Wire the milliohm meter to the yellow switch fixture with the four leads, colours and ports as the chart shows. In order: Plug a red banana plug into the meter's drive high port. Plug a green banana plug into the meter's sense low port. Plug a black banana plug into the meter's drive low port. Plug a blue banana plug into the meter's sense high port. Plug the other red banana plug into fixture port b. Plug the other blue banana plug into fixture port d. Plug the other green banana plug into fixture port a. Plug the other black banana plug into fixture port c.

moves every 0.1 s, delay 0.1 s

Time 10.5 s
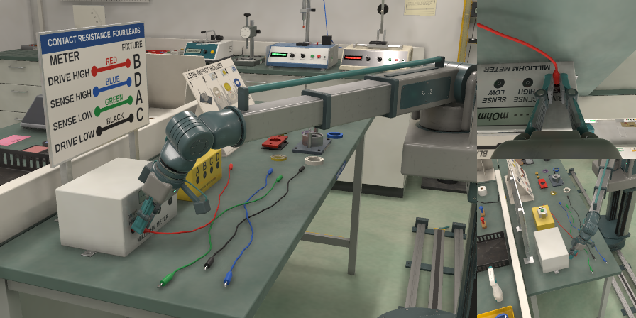C517 R449616511453587517466500406011e495566517

R503500500
hold
hold
R501500501500500500515
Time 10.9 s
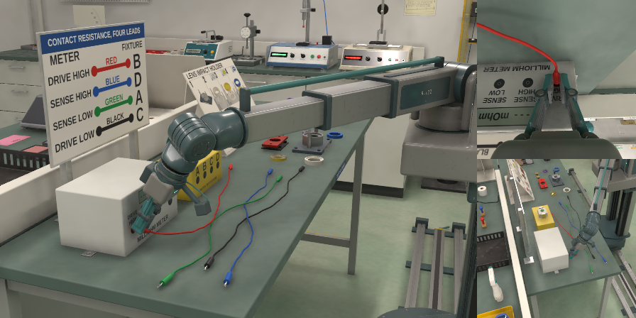C517 R449616511452586517466500406011e496567517

hold
R500500501
hold
hold
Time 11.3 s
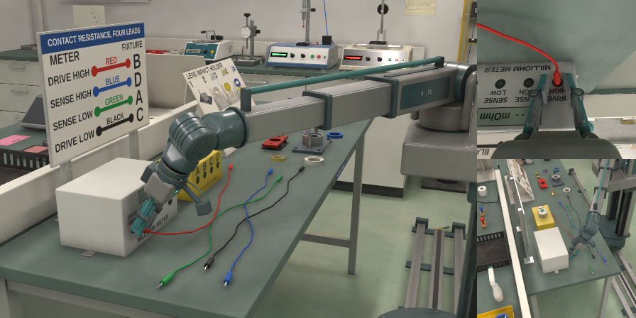C517 R449616511452586517466500406026e496567517

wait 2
R508490497500497500505
R515480494500493500509
R522474488500484500500
R524475484500476500508
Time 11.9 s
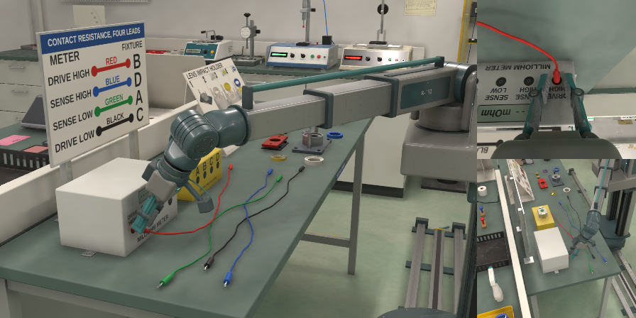C517 R451613510451586516468500405028e498564517

R521483482500470500500
R518489482500467500500
R514496483500466500500
R511500483500465500500
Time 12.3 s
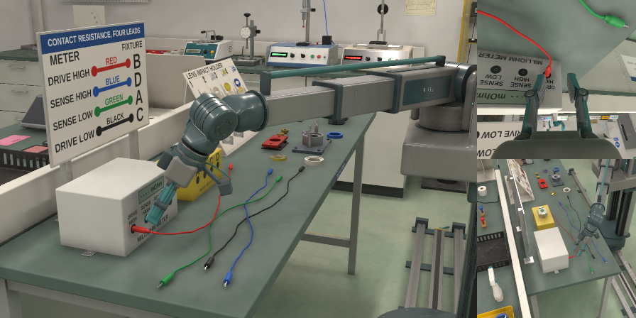C517 R458607505449586501498500400036e506559521

R509503484500465500500
R509504484500466500500
R509505484499466500500
R510506484499466500500
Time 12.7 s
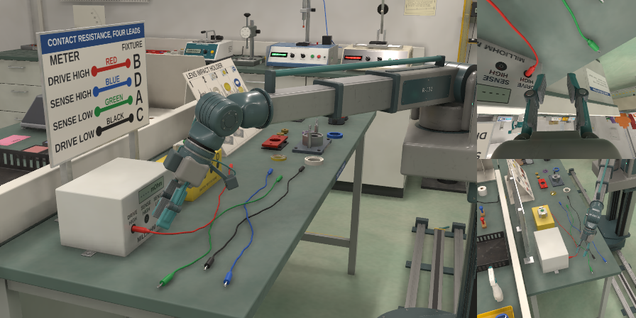C517 R462607500452586482536500407036e508559526

R509507484499465500500
R509508484500465500500
R510510483500465500500
R510511483500466500500
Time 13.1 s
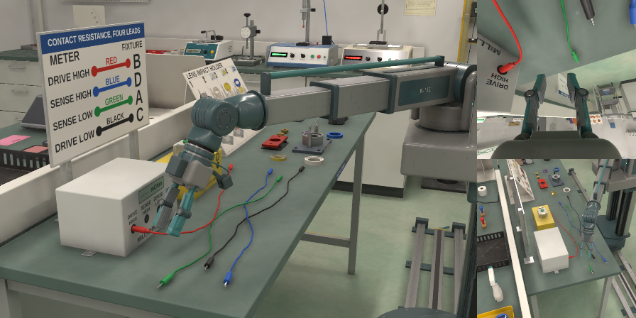C517 R465609494463586464569500428036e506561530

R509512486499471500500
R507510489499477500500
R505507493500486500500
R502504497500493500500
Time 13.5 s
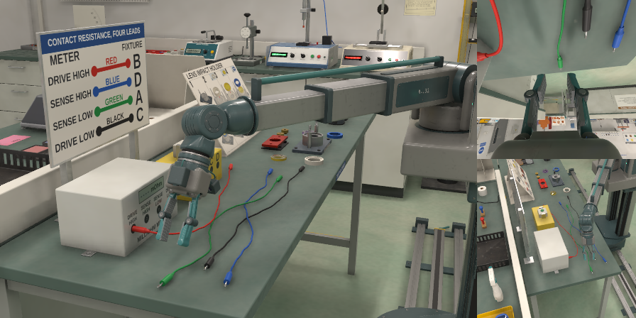C517 R468613489477586454589500455036e501564531

hold
R500501500500499500500
R500500500
hold
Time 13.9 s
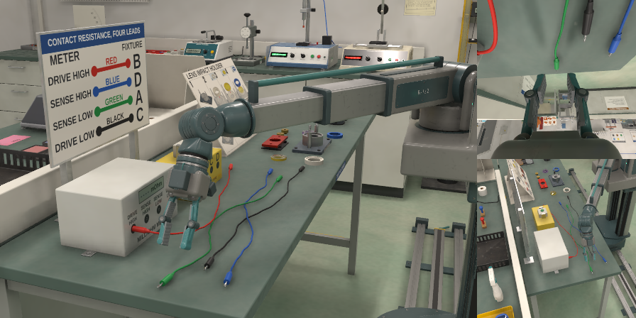C517 R468614489480586453592500461036e500565531

R499506496500501500500
R496517490500502500500
R494527485
R492532482500502500500
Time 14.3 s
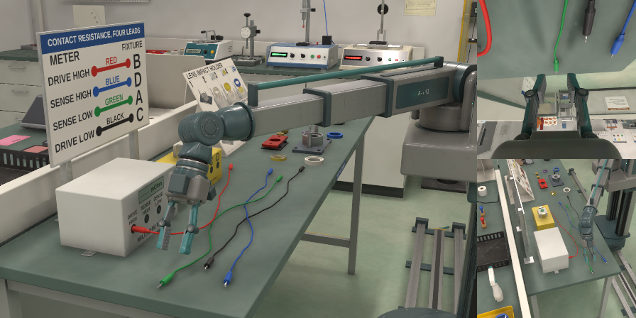C517 R468617487479586453592500460036e500567529

R493529484
R495522488
R497513493
hold
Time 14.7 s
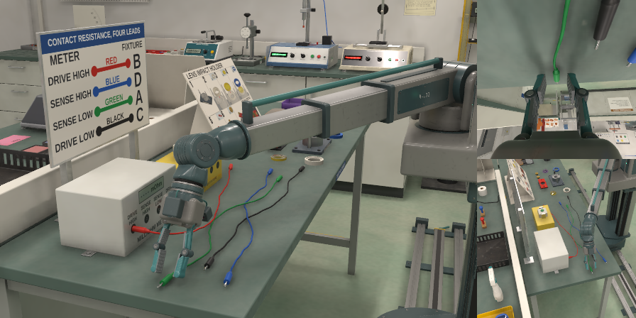C517 R466626482479586453591500459036e498575524

hold
R500501499
R500500499500500500464
hold
R500500500
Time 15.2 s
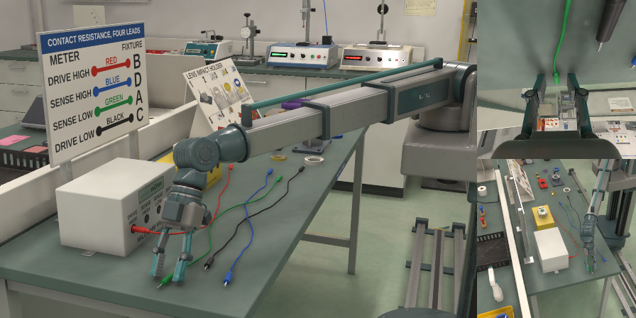C517 R465627481479586453591500459036e497576523

hold
hold
hold
hold
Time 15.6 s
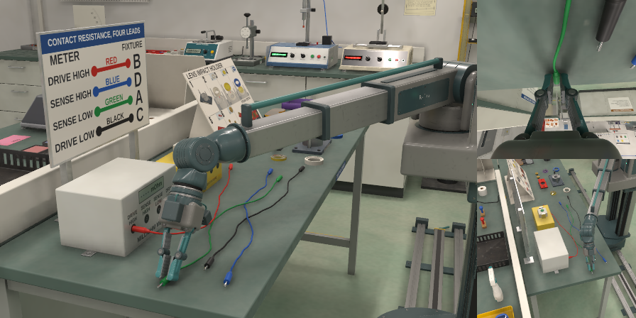C517 R465627481479586453591500459011e497576523

hold
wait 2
R501489503500506500500
R501477507500513500500
R502463515500523500500
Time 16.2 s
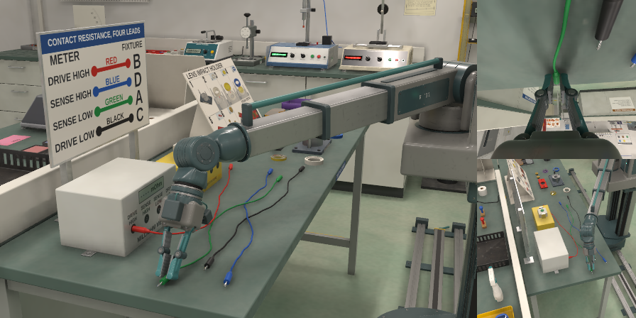C517 R465625482477586454590500456011e498576523

R503456522500530500500
R505460532500535500500
R506470541500537500500
R507482549500537501500
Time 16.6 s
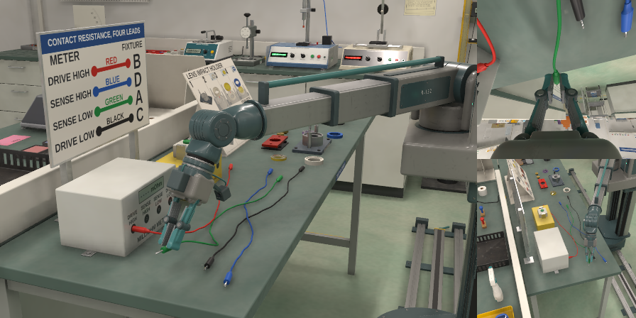C517 R467612489464586464571499429010e505565525

R508491555500537501500
R509496557501538500500
R510497558501538500500
R509498558501538500500
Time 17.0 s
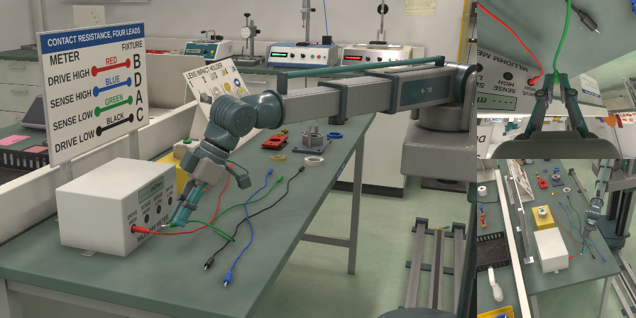C517 R469609507452586482535500406010e515561533

R508500558500538500500
R501506555500538500500
R493513549500537500500
R484519537501532500500
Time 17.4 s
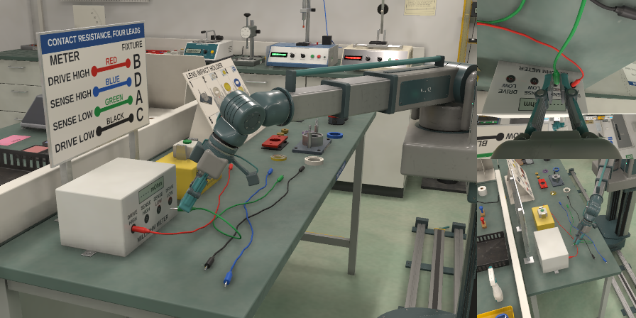C517 R471610526449586503493499400010e520561539

R480520525501525500500
R484516514501516500500
hold
hold
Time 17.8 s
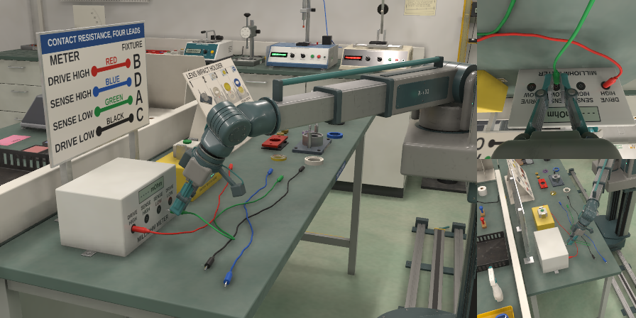C517 R465616534452586517467500406010e513566539

hold
hold
hold
hold
R498499500
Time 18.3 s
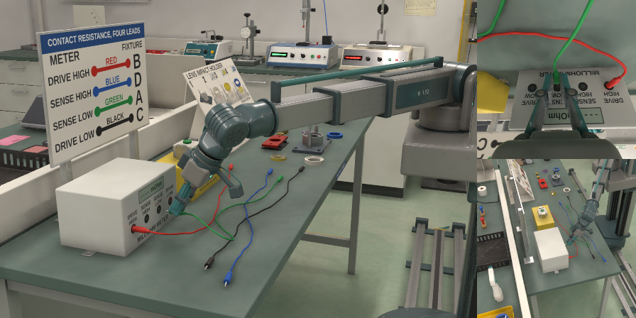C517 R465616534452586518465500406010e512567539

R495499501
R493499502
R493500502
R493500502
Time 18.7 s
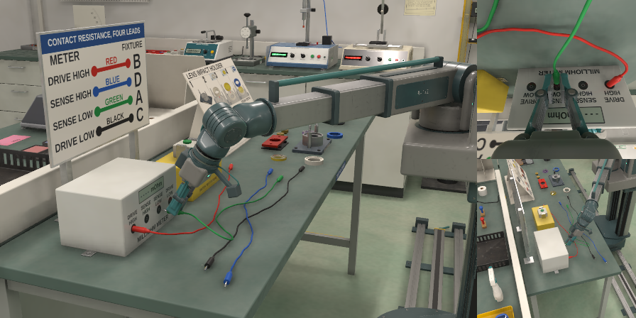C517 R463616535452586518465500406010e511567539

R493500502
R493500503
R493500503
R493500503
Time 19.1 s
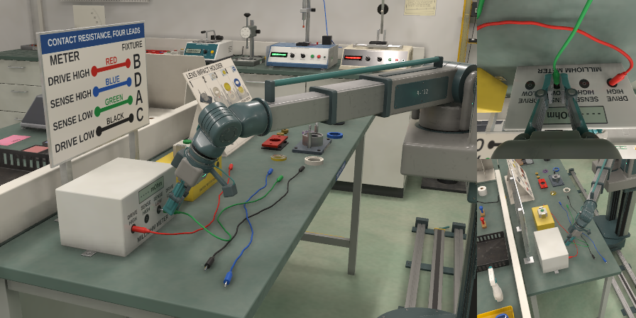C517 R461616536452586518465500406011e509567540

R492500503
R490500503
R490500503
R490500503
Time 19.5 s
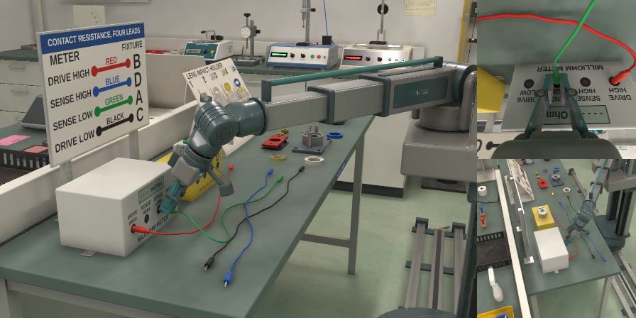C517 R460616536453586518465500406011e507566540

R489500504
R488500504
R488500504
hold
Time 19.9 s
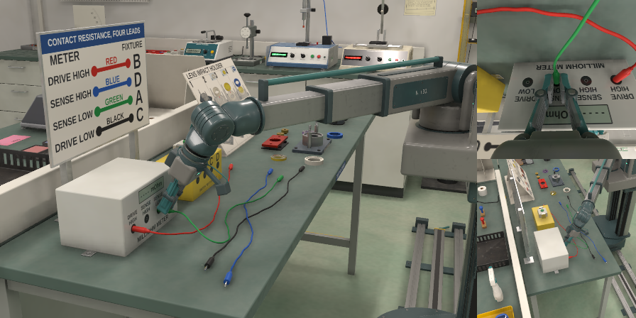C517 R458616537453587518465500406011e505566541

hold
hold
hold
R497500500
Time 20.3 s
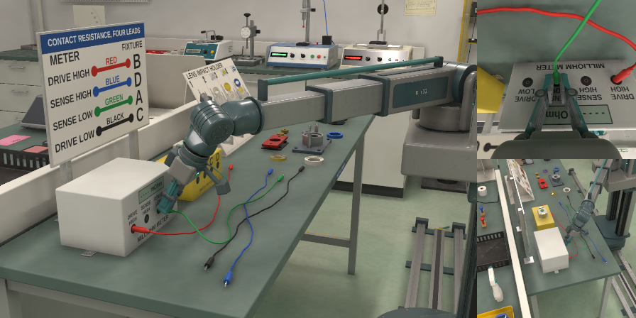C517 R458616537454587518465501406011e505566541

R502500499
R503500499
hold
hold
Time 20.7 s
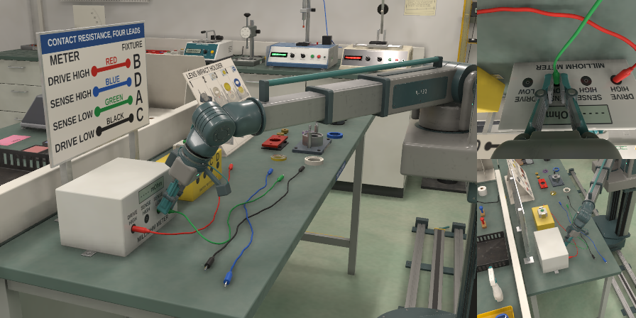C517 R458616537452586518465500406011e506566541

R501500500500500500515
hold
R500500500
hold
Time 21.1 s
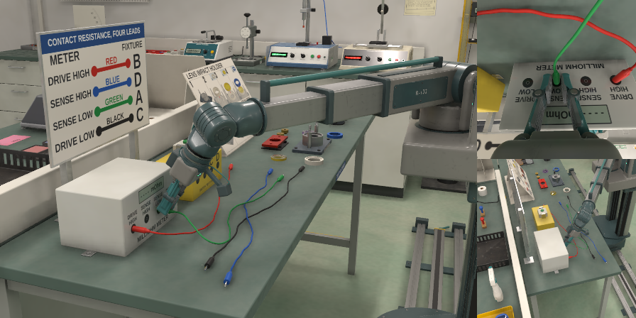C517 R459616536452586518466500406021e507567541

hold
hold
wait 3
R508489497500497500505
R517479492500492500509
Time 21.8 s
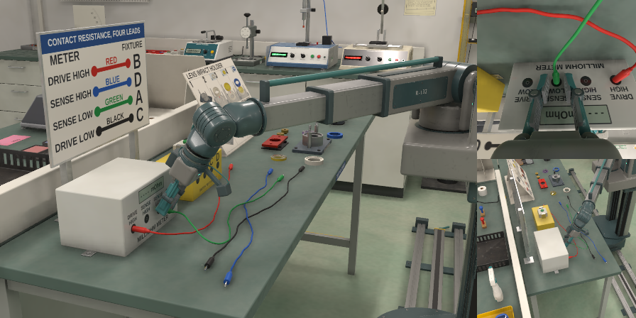C517 R458616537452586518466500406026e506567541

R525473485500482500500
R529475480500473500506
R527483477500466500500
R523490476500464500500
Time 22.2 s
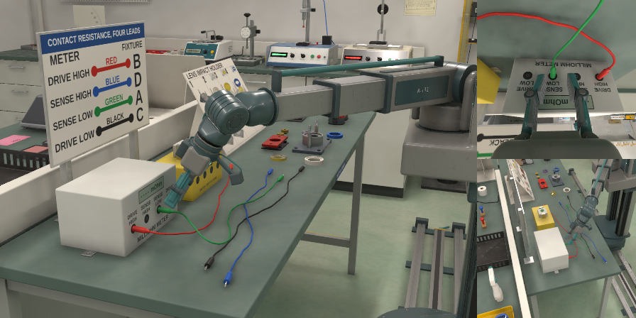C517 R465609533450586510481500402036e514560542

R519497477500463500500
R517501477499463500500
R516503478499462500500
R516504477499462500500
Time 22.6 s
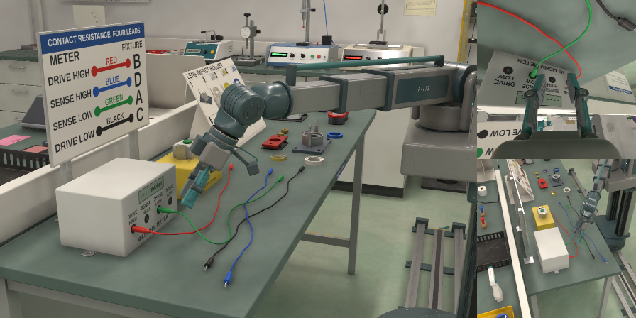C517 R472606525450586489522500403036e521558546

R516505477500462500500
R516506477500462500500
R516507477500462500500
R516508477499462500500
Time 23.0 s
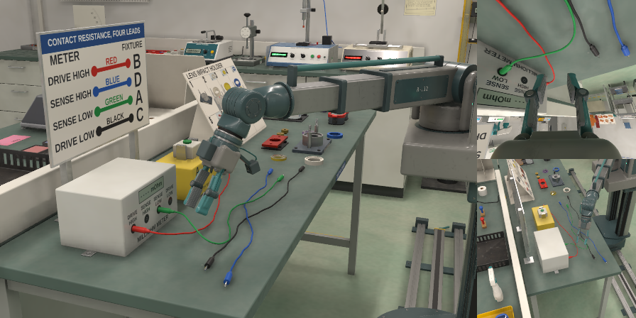C517 R477608518459586469561500421036e521560550

R517510477499463500500
R517511477499464500500
R516511479500468500500
R513510483500475500500
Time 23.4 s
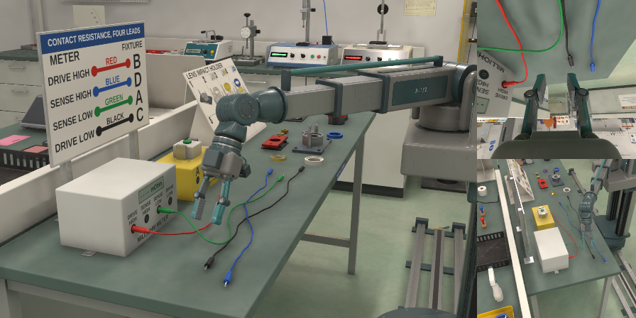C517 R483611510476586455588500453036e518563550

R508507490500484500500
R504504495
hold
hold
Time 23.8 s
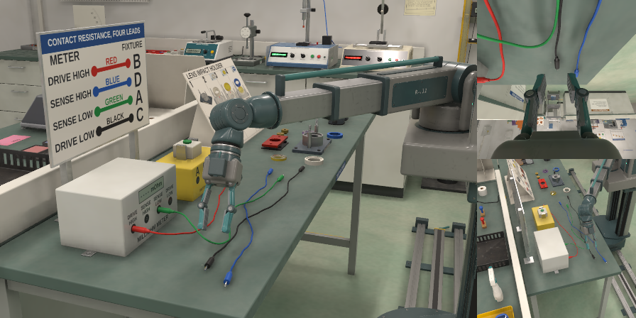C517 R486614506486586450596500473036e515565548

hold
R498512493
R497523487500501500500
R495532482
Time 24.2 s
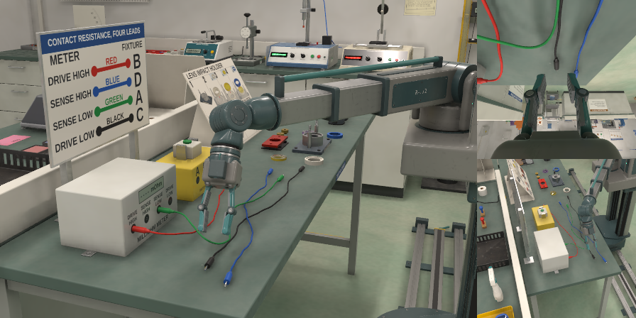C517 R486616505486586450597500474036e515566548

R495532481500502500500
R496526485
R497517489
R499510495500500500500
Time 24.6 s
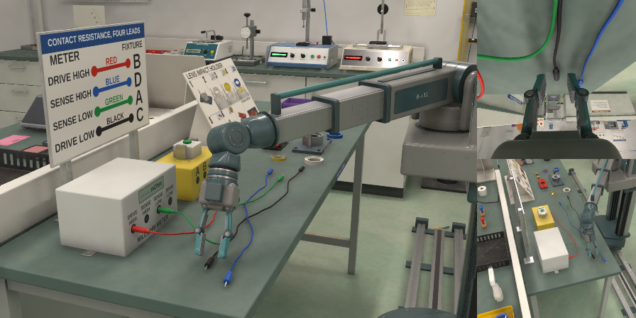C517 R485625499486586450596500472036e513574542

hold
hold
R500500500500500500464
hold
hold
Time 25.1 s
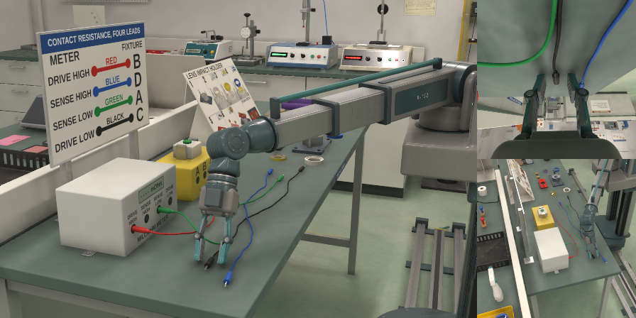C517 R485627498486586450596500473036e513576541

hold
hold
hold
hold
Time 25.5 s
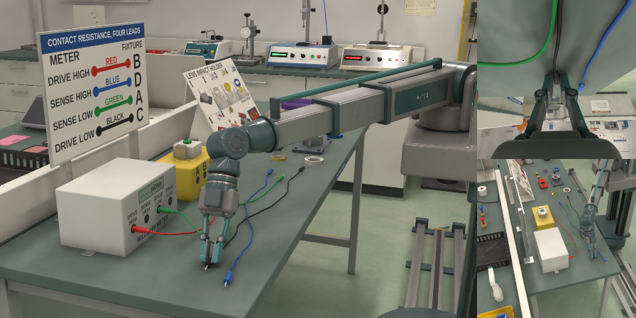C517 R484627498486586450596500473011e513576541

hold
hold
hold
R499490502500506500500
R499480505500512500500
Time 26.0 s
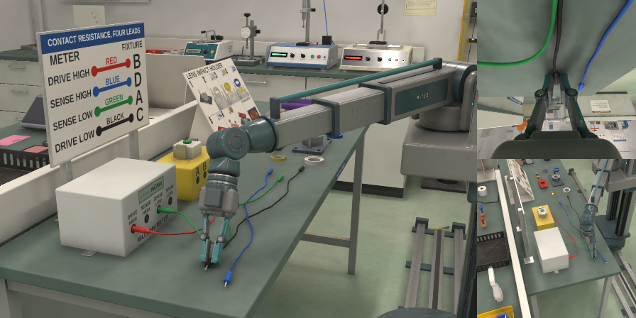C517 R484627498486586450596500472011e513576541

R498466511500521500500
R497459517500528500500
R496461524500534500500
R495469530500536500500
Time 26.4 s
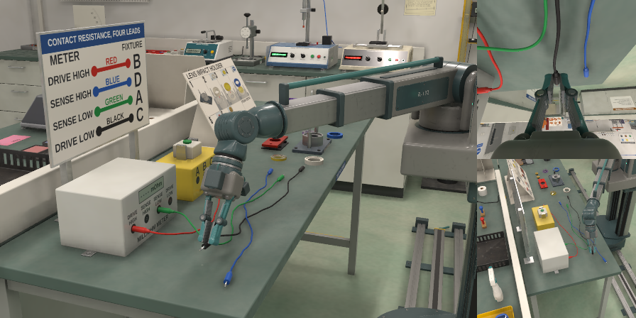C517 R484616502475586455587500450011e517569542

R494480536500536501500
R494488541500536501500
R494494545500536500500
R494496547500536500500
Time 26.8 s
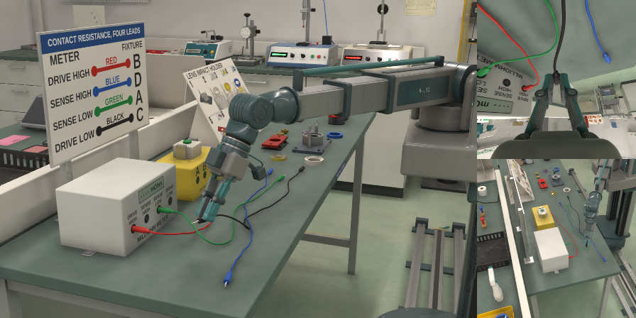C517 R482610514459586469560500420010e524562546

R493498547500537500500
R493499547501537500500
R493500547501537500500
R491502546501536500500
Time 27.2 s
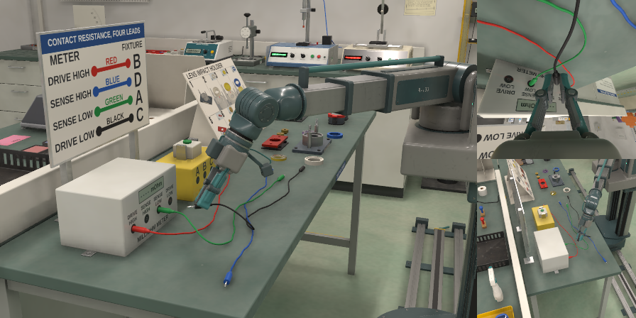C517 R479609529450586488523500403010e528561551

R486507543500536501500
R481513538500535501500
R478518529500531500500
R478519521501524500500
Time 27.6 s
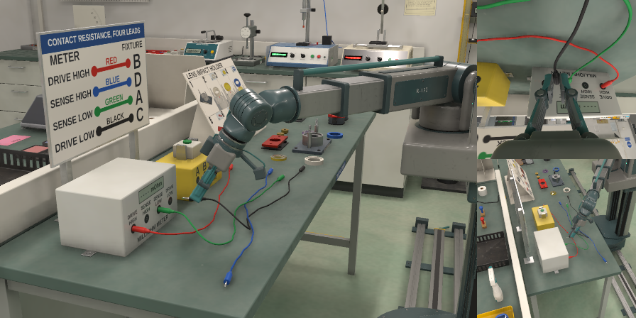C517 R475612543449586509483499402010e525562553

R484515512501515500500
R491508505
R497502501500503500500
hold
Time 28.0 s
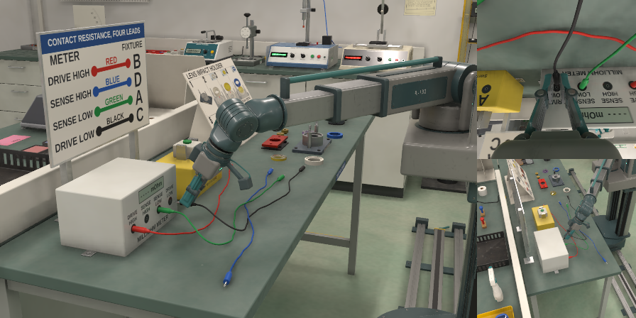C517 R470616547451586518466500406010e518567551

R500500500
hold
R499500501
R497500502
R495500503
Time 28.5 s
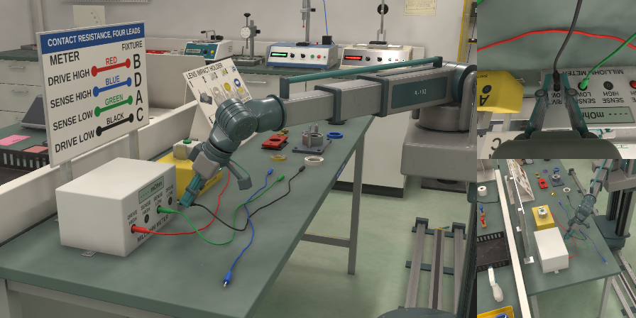C517 R469616547452586518465500406010e518567551

R494500503
R493500503
R493500502
R493500503
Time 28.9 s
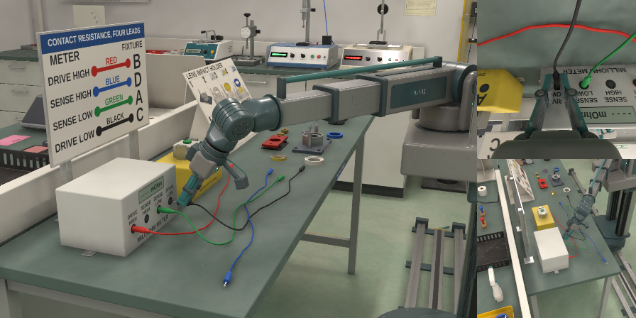C517 R467616548452586518465500406010e516567552

R493500503
R493500503
R492500503
R491500503
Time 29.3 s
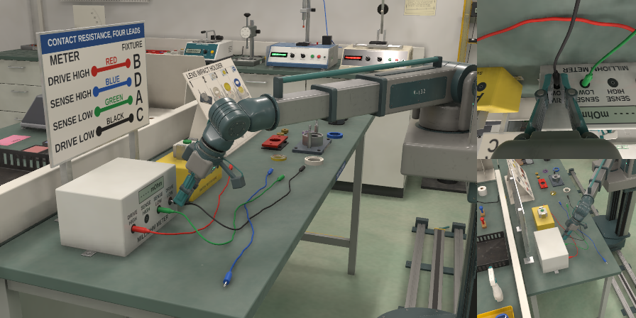C517 R466616549452586518465500406010e514567552

R490501503
R491500503
R490500504
R488501504
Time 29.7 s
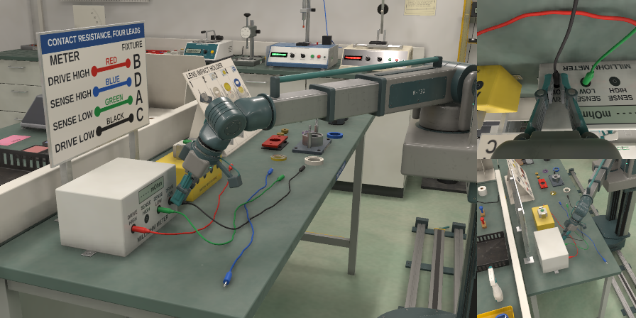C517 R464616549453586518465500406011e512567553

R488501504
hold
hold
R497500501
R502500499
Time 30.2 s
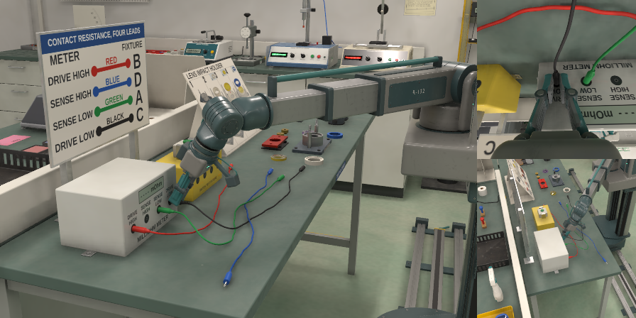C517 R463616550453587517465500406010e510567553

R503500499
hold
hold
hold
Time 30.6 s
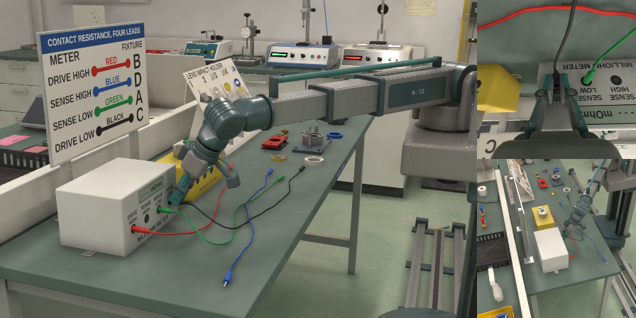C517 R463616550451586518466500406010e512567553

R501500500500500500515
hold
R500500500
hold
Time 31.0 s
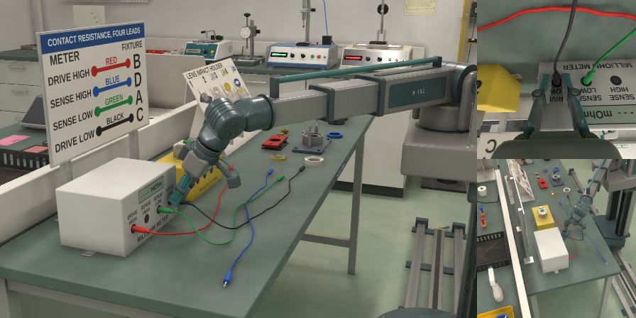C517 R463616550451586518466500406024e512567553

hold
R500500500
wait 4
R507490497500497500505
R515480492500493500510
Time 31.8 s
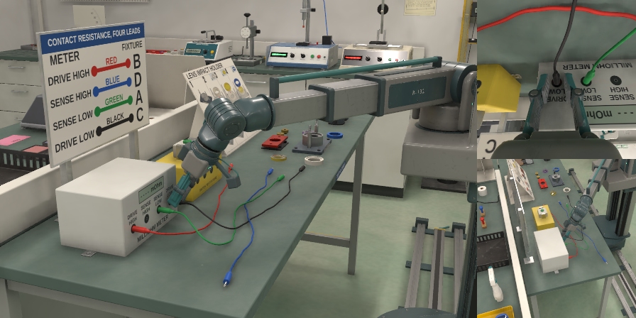C517 R463616550451586518466500406026e512567553

R525472482500484500500
R530472473500475500500
R528480466500469500500
R524489462500466500500
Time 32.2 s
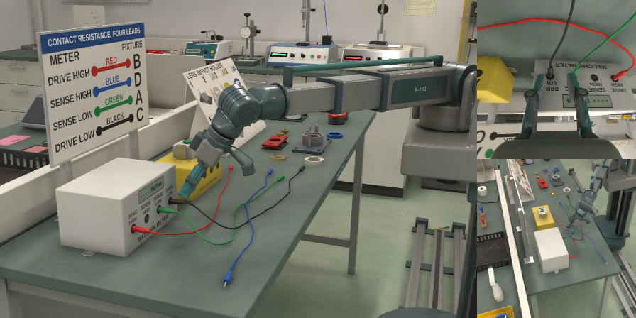C517 R471608543449586508484500401036e519561553

R519498460500465500500
R517502460500465500500
R516503460500465500500
R517504460499465500500
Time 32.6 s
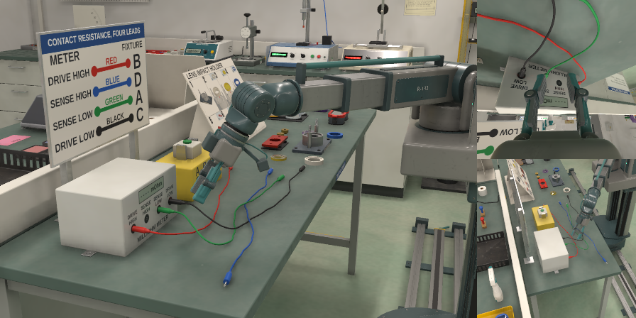C517 R478607531450586488523501403036e526559552

R516504460499465500500
R517504461499465500500
R516504460500465500500
R517505460500465500500
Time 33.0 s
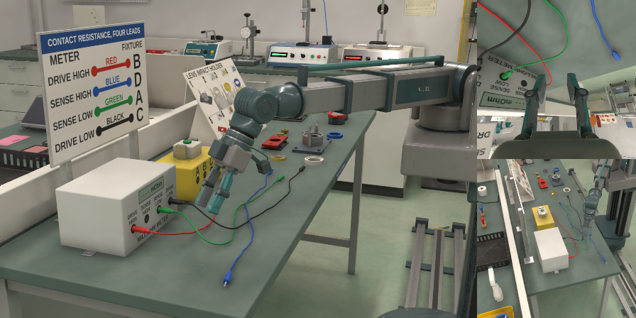C517 R483608518458586470559500419036e527560550

R517506459500465500500
R518507459500464499500
R519509457500464499500
R519511456499465500500
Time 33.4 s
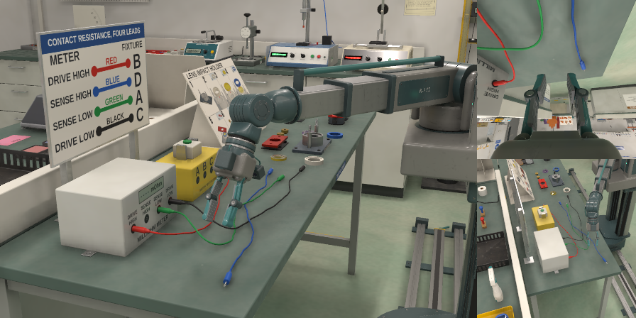C517 R489610504473586456586500449036e525561545

R517512461499470500500
R514511469499477500500
R508507482500486500500
R504503491
